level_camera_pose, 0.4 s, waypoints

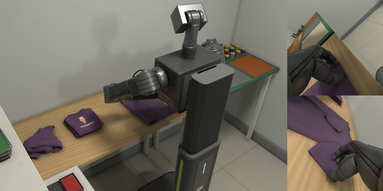R 114 1168 1694, 0 100 0, -96 0 -28, 28, tips 13 19 104, 18 59 105, 4 59 105, -11 60 102, -24 62 92. L 219 1168 1441, 0 100 0, -81 0 -59, 26, tips 12 -20 105, 18 -58 105, 4 -58 105, -10 -59 102, -23 -61 92. Base. Camera 1181, 2 59 81, 100 -3 0
R528792673500600500404500472028t500500500i500500500m500500500r500500500l500500500 L555792610500600500419500441026t500500500i500500500m500500500r500500500l500500500 B500500500

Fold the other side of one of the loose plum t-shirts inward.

R528792673500600500404500472000t505542479i499477492m500487496r500493500l501492500 L554792610500600500419500441000t506460480i499522493m500512496r500506500l500506500
